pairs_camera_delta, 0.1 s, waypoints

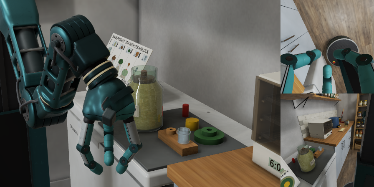R -58 129 848, -1 96 27, -90 -12 41, 29, tips 0 -23 153, 20 11 152, -20 11 152. Base. Camera 663, -1 -95 -31

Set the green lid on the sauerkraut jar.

position x=+2 y=+2 z=-2 rotation rx=-0.2 ry=-0.1 rz=+0.1 grip=+1 thumb thumb_x=+0 thumb_y=+0 thumb_z=+0 index index_x=-1 index_y=-1 index_z=-1 middle middle_x=+0 middle_y=+0 middle_z=+0 | base forward=+0 left=+0 turn_left=+5.2
